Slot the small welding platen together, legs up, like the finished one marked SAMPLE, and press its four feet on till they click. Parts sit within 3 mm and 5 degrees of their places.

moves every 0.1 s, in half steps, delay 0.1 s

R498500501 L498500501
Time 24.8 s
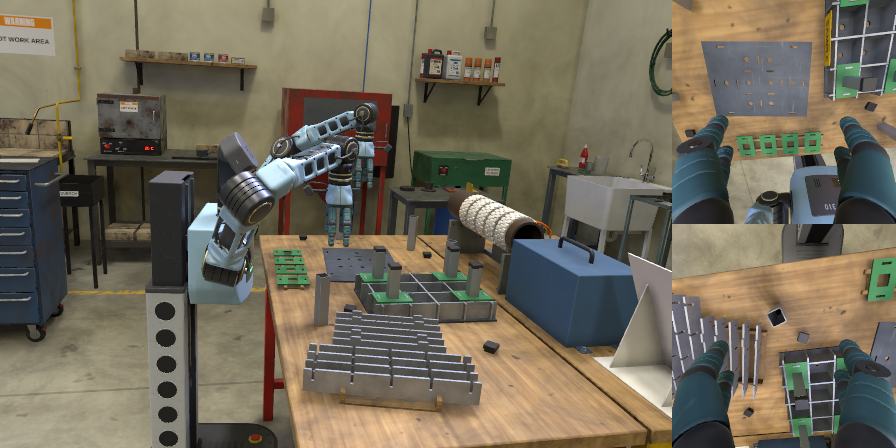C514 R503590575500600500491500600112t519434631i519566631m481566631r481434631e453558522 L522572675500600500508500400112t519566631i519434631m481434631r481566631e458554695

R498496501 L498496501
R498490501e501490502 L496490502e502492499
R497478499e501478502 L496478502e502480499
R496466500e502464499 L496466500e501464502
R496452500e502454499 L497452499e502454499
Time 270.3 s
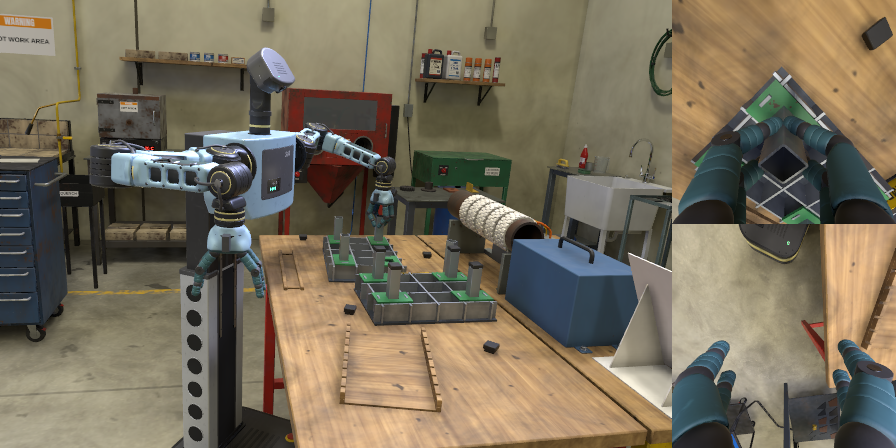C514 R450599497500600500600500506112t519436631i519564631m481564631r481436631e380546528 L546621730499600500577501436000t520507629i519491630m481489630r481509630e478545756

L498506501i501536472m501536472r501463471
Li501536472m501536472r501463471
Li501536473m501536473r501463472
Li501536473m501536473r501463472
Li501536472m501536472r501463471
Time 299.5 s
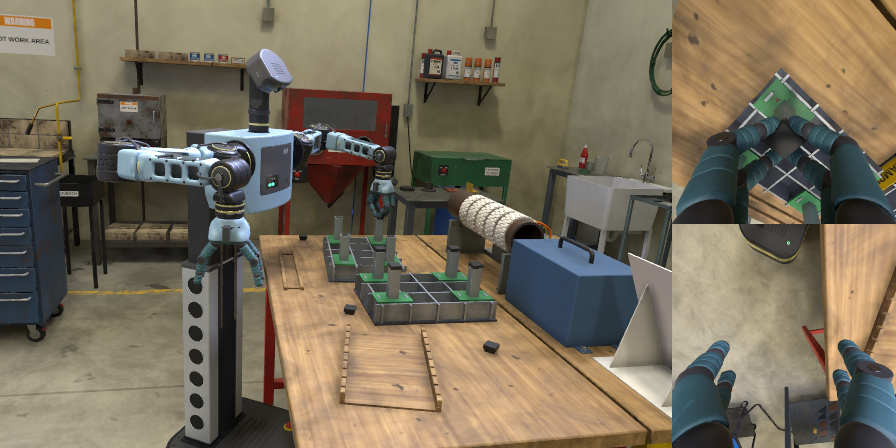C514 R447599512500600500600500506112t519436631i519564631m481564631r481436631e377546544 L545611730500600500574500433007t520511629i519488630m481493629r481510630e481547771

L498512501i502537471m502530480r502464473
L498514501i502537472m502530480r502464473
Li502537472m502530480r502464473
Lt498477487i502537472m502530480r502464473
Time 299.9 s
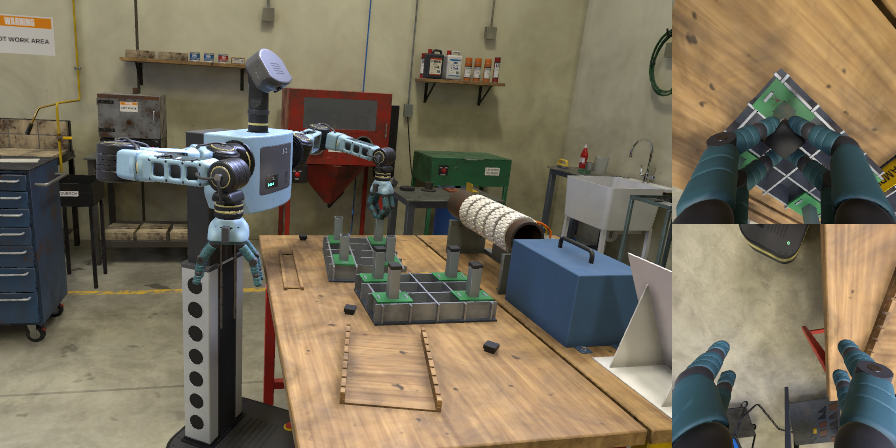C514 R446599512500600500600500506112t519436631i519564631m481564631r481436631e377546544 L545612730501600501574500433007t520511629i519488630m481493629r481510630e481547771

Li502537471m502530480r502464473
Li502537471m502530480r502464473
Li502537471m502530480r502464473
L501502502i502537471m502530480r502464473
L501488502i502537471m502530480r502464473
L501472502i502537471m502530480r502464473
L499458503i502537471m502530480r502464473
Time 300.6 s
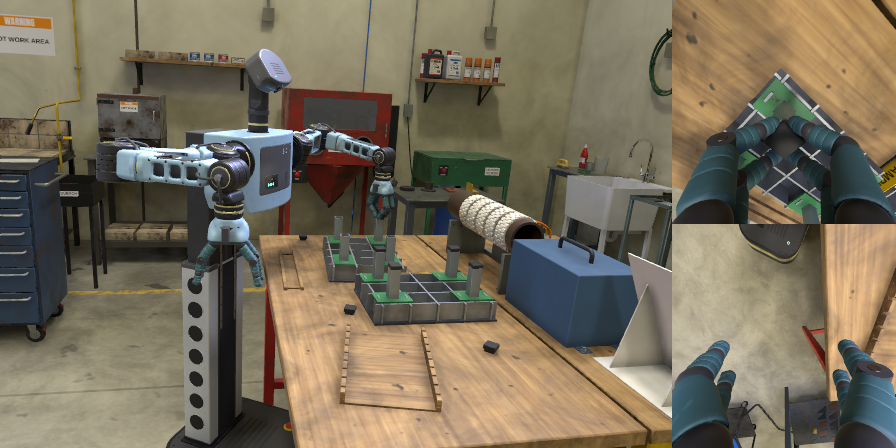C514 R446599512500600500600500506112t519436631i519564631m481564631r481436631e377546544 L545612730500600501574500433007t520511629i519488629m481493629r481510630e481547771

L496460502t497477487i502537471m502530480r502464473
L496474500i502537471m502530480r502464473
Li502537471m502530480r502464473
L500496500i502537471m502530480r502464473
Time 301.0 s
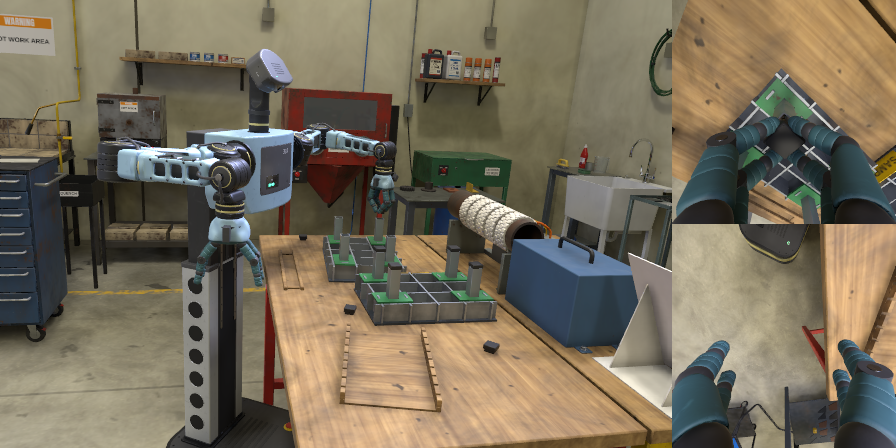C514 R447599512500600500600500506112t519436631i519564631m481564631r481436631e377546544 L545606730500600500574500433007t520511629i519488629m481493629r481510630e481546771

Li502537471m502530480r502464473
Li502537471m503530480r502464473
Li502537471m503530480r502464473
Li502537471m503530480r502464473
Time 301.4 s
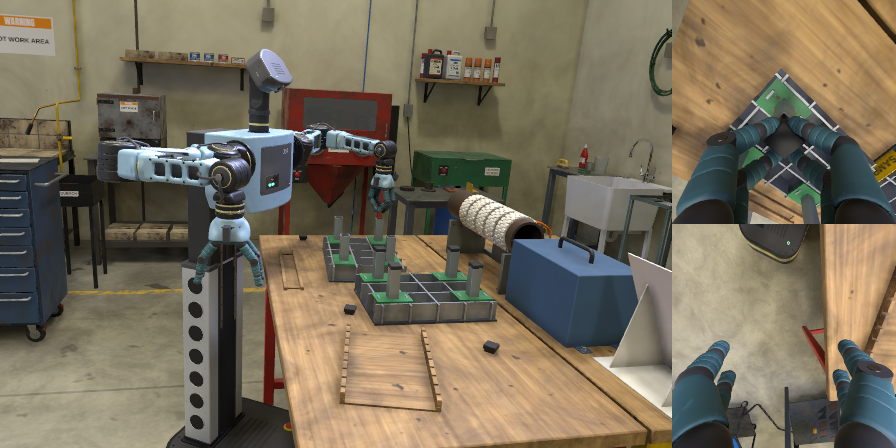C514 R447599512500600500600500506112t519436631i519564631m481564631r481436631e377546544 L545606730500600500574500433007t519511629i519488629m481493629r481510630e481546771

Li502537471m503530480r502464473
Li502537471m503530480r502464473
Li502537471m503530480r502464473
Li502537471m503530480r502464473
Li502537471m503530480r502464473
Li502537471m503530480r502464473
Li502537471m503530480r502464473
L498504501i502537471m503530480r502464473
L498512501500502500500i502537471m503530480r502464473
L498520501i502537471m503530480r502464473
L498524501i502538471m503530480r502464473
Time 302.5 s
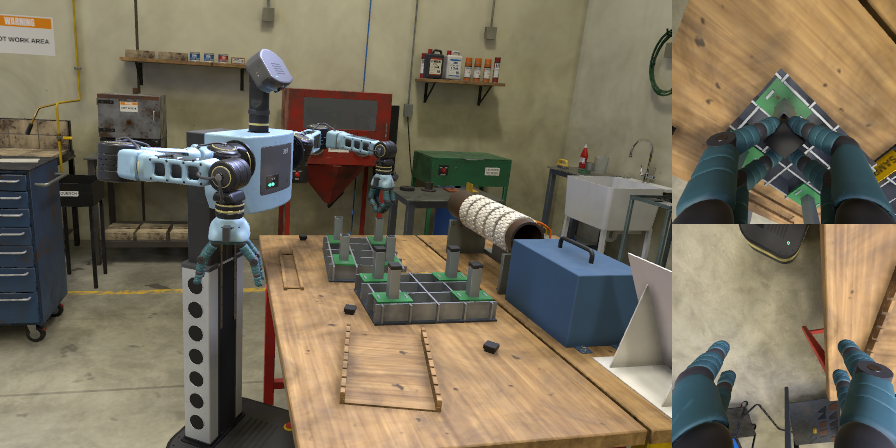C514 R447599512500600500600500506112t519436631i519564631m481564631r481436631e377546544 L545606730500600500574500433007t519511629i519488629m481493629r481510630e481546771

L498524501i502538471m503530480r502464473
L498522501i502538470m503530480r502464472
L498518501i502538470m503530480r502464472
L498514501i502538471m503530481r502464473
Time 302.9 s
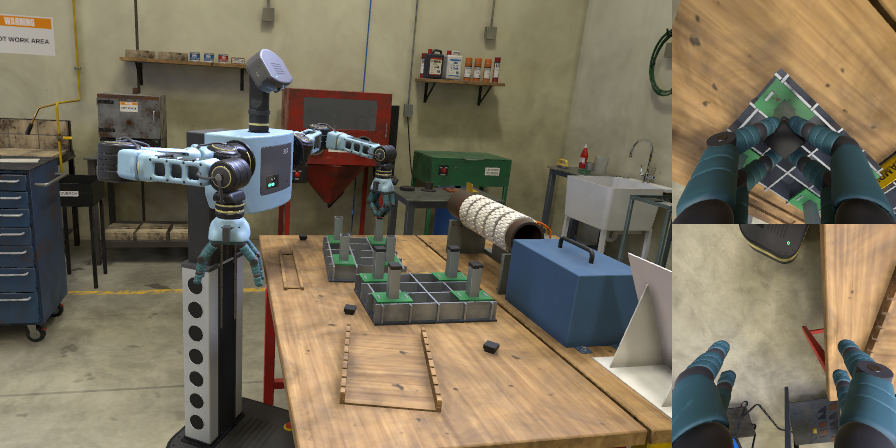C514 R447599512500600500600500506112t519436631i519564631m481564631r481436631e377546544 L545611730500600501574500432007t519511629i519488629m481493629r481510630e481546771

L498514501i502538471m503530481r502464473
L498514501i502538470m503530480r503464472
L498512501i502538470m503530480r503464472
Li502538470m503530480r503464472
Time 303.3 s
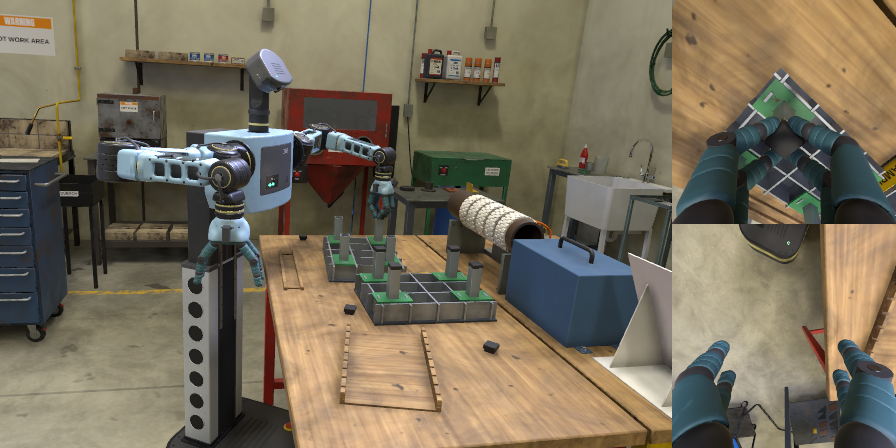C514 R446599512500600500600500506112t519436631i519564631m481564631r481436631e377546544 L545612730500600501574500432007t519511629i519488629m481492630r481510630e482546771

L499512503i502538470m503530480r503464472
Li502538470m503530480r503464472
Li502538470m503530480r503464472
Li502538470m503530480r503464472
L499510503i502538470m503530480r503464472
L499496503i502538470m503530480r503464472
L499480503i503538470m503530480r503464472
L499466503i503538470m503530480r503464472
